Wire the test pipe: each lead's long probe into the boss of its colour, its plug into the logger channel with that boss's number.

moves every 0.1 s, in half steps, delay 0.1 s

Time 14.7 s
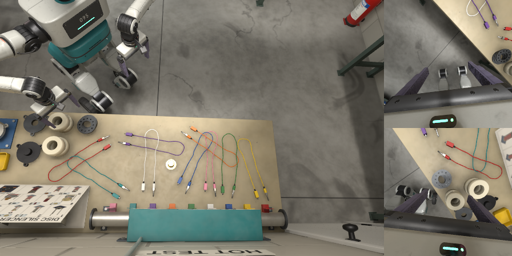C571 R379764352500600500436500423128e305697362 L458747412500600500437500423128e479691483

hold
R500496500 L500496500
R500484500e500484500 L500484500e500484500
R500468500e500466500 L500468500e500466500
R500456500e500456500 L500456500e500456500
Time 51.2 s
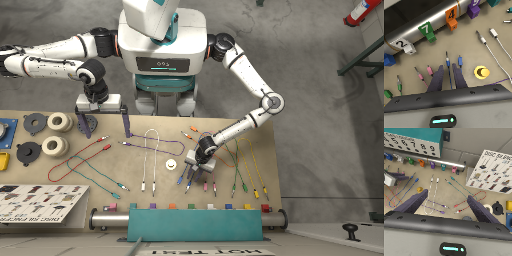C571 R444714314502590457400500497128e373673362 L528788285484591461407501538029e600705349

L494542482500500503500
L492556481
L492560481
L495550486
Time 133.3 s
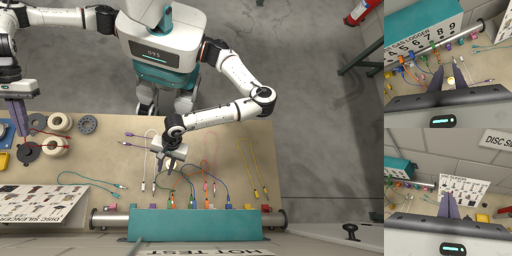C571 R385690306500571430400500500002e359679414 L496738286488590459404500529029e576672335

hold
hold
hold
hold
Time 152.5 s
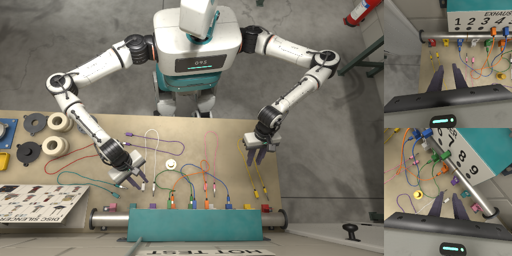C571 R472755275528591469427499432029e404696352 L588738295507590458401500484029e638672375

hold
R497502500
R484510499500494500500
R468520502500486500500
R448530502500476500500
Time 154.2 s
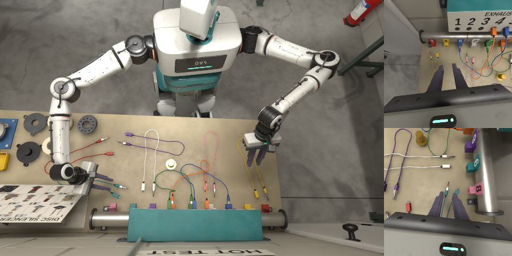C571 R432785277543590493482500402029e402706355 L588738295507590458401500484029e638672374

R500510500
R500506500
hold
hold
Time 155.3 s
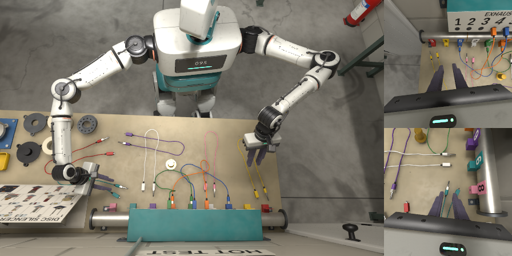C571 R432787277542590492482500402029e402707355 L588738295507590458401500484029e638672374

hold
R508520501501504502500
R518542501501508502500
R524558502500510500500
R521562501500510500500
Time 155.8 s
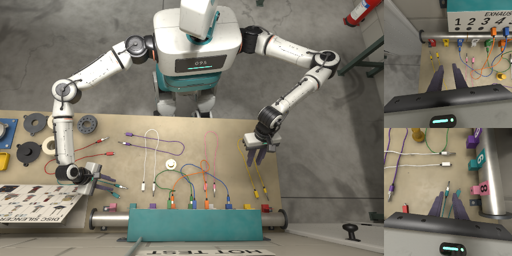C571 R435793277541591491478500402029e403710354 L588738295507590458401500484029e638672374

R516554501500506500500
R507540499
R503520500
hold
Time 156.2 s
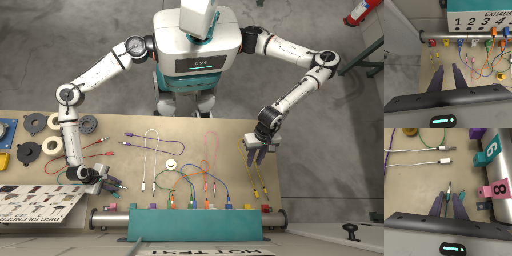C571 R437803277541591490475501403029e404713353 L588738295507590458401500484029e638672374

R500500500
R500500500500500500471
R500500500
hold
hold
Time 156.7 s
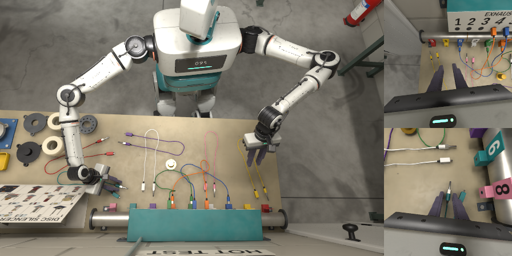C571 R438804277541591490475500403029e405713353 L588738295507590458401500484029e638672374

hold
hold
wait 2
R500474500500500500506
R500444500500502500500
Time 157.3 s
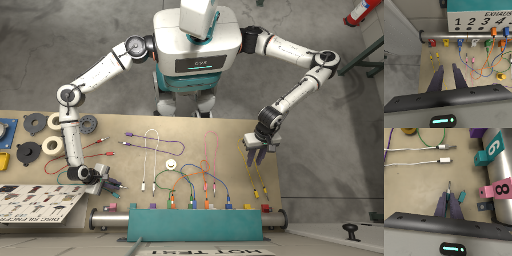C571 R438804277541591490475500403012e405713353 L588738295507590458401500484029e638672374

R503426500500508500500e481464518
R510426503500516500500
R517448502500526500500
R521476501502532499500
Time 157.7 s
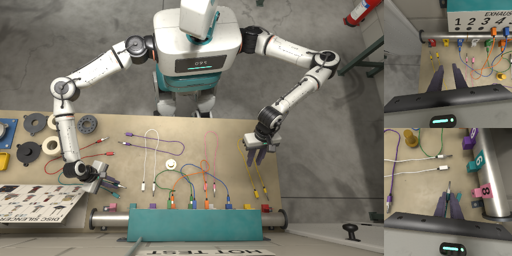C571 R439788278539591485466500406013e399706359 L588738295507590458401500484029e638672374

R522496503500536497500
R524502504499538498500
R524502504500538500500
R524502504502538499500
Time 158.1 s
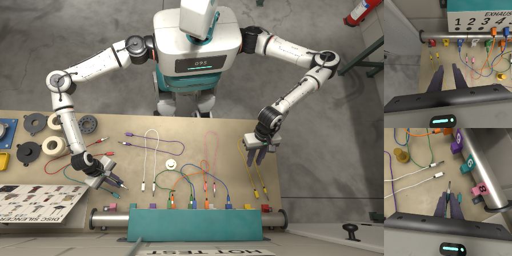C571 R444787278534591475441500419013e397705363 L588738295507590458401500484029e638672374

R522504503502538499500
R522502503500538497500
R524502504500538497500
R522504503500538500500
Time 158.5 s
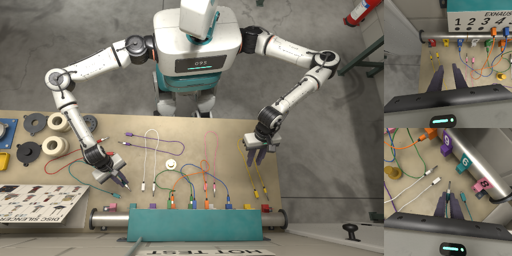C571 R448788279527591468423500436013e396704364 L588738295507590458401500484029e638672374

R524504502500538500500
R524504504502540499500e511498481
R524504504502540499500e514496476
R522502503502538499500
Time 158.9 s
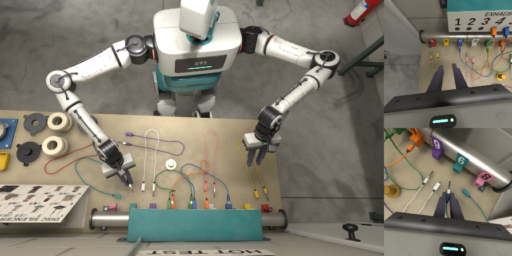C571 R454789280515591461406500465013e399704360 L588738295507590458401500484029e638672374

R522504503502538499500
R521504501500536500500
R518504497500528500500
R513504487500520500500
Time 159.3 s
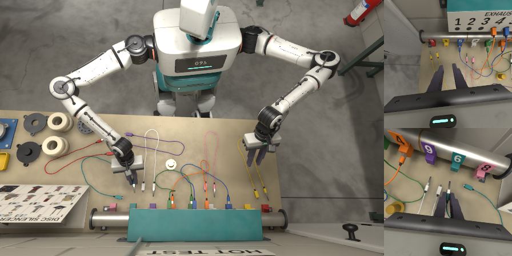C571 R458789280504591459401500489013e402705355 L588738295507590458401500484029e638672374

R508504481499512498500
R502504480
R499502483500502500500
R500502490
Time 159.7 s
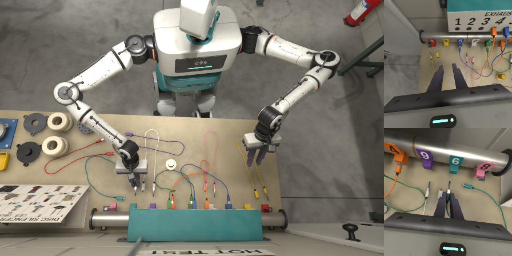C571 R460790276501591458400500499013e406707350 L588738295507590458401500484029e638672374

hold
R502500499
hold
R500500500
hold
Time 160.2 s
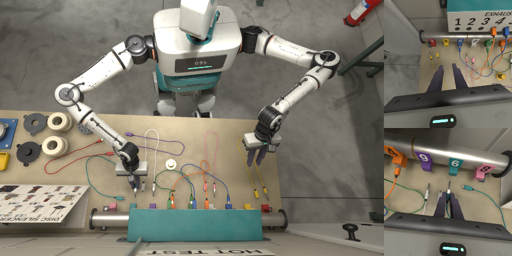C571 R460791275500591458400500500013e406707350 L588738295507590458401500484029e638672374

hold
R496500485500502500490
R492500471
R494500469500502500500
R497500477
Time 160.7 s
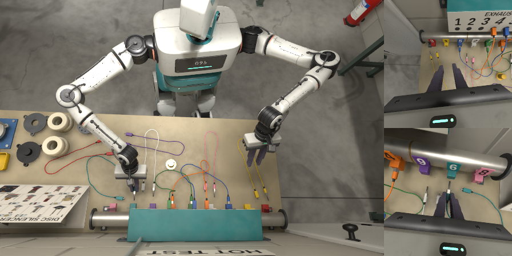C571 R459791271500591458400500501013e407707349 L588738295507590458401500484029e638672374

R498498481
R499498486
R500498490
hold
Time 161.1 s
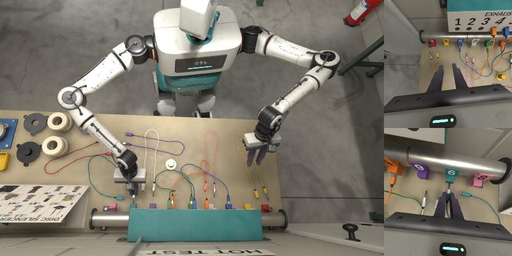C571 R459791267500591458400500501012e409707347 L588738295507590458401500484029e638672374

hold
R500500500
R500500497
R500500487
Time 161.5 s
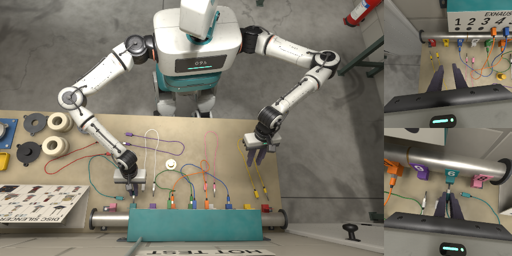C571 R459791267500591458400500501012e409707347 L588738295507590458401500484029e638672374

R500500477
R500500470
R499500463
R500500464e515496486
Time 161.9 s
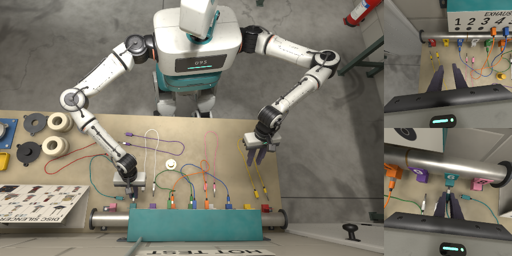C571 R459791264500592460400500501012e411708345 L588738295507590458401500484029e638672374

R499496460
hold
hold
R498496478
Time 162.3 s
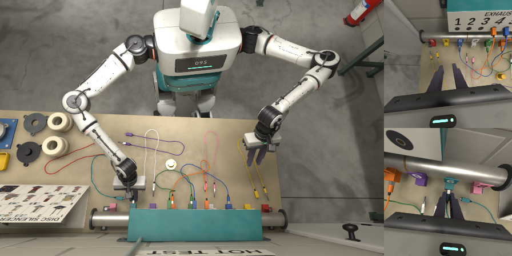C571 R459791261499592461400500501012e414707342 L588738295507590458401500484029e638672374

hold
hold
R499496476
R499496473
hold
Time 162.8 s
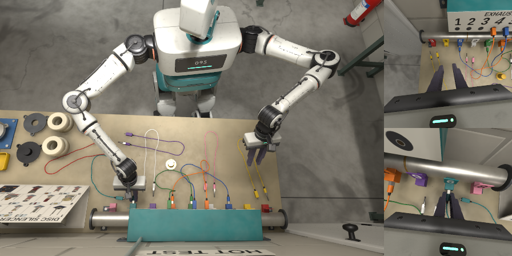C571 R459791261499592461400500501012e414707342 L588737295507590458401500484029e638672374

R499496476
R498496484
R499496493
R499496498
